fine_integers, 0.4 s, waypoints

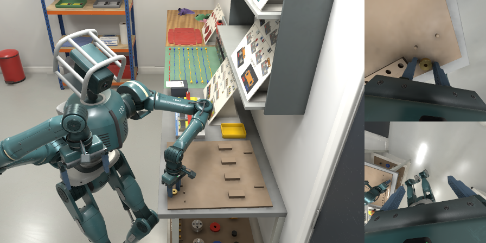R 349 -305 402, 0 0 -100, -30 -95 0, 110. L 371 89 24, 0 0 -100, -5 -100 0, 41. Base. Camera 998 -727 1094, -48 67 -56, 81 59 1
34851,-30544,40201,-31048,4714,-25,11000,37090,8926,2414,31388,-732,-41,4115,0,0,0

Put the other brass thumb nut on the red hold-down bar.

34859,-30534,40193,-31050,4713,-25,11000,37083,8937,2401,31382,-732,-28,115,4,4,-1
